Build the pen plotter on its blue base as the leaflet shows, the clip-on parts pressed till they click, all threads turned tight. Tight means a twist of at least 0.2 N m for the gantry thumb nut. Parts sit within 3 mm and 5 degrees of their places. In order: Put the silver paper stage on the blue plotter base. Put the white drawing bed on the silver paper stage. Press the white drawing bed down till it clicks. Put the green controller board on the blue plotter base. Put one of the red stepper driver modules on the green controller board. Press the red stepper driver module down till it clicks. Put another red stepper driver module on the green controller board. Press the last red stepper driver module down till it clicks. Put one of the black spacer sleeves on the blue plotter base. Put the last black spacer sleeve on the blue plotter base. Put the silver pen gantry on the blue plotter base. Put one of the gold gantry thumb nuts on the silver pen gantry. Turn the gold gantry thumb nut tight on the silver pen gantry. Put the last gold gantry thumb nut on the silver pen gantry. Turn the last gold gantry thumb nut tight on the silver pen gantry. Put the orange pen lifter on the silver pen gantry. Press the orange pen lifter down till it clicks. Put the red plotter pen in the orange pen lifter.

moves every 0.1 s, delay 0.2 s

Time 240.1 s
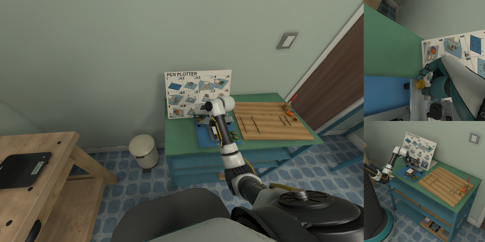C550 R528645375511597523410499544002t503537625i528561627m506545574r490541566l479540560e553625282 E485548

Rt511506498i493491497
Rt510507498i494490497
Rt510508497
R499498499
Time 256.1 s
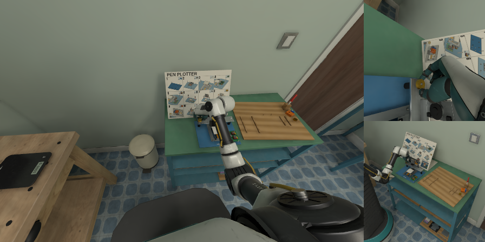C550 R528645375511597523410500544007t510533625i519564626m506545574r490541566l479540560e553625282 E485548

Rt504494500i499504500
Rt502494501i499505500
Rt496496500i504503499
Rt488500500i511499500
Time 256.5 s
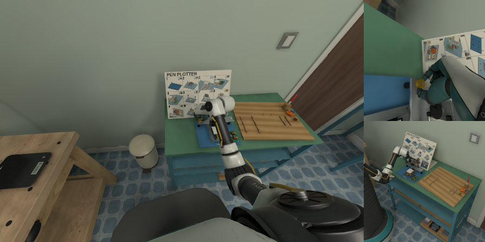C550 R529645375511597523410500544011t515529624i515566626m506545574r490541566l479540560e553625282 E485548

Rt484505500i515495500
Rt486508500i513493500
Rt495509500i506492499
Rt503511499i498490498
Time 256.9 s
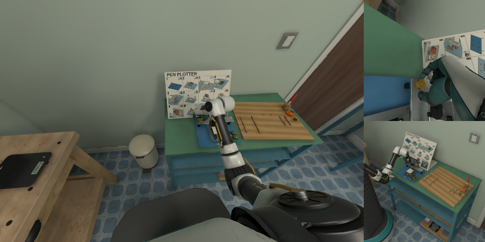C550 R528645375511597523410500544014t506527625i525567626m506545574r490541566l479540560e553625282 E485548

Rt509511499i494489498
Rt509506499i494491498
Rt508504500
R500499499t509504499i495493497
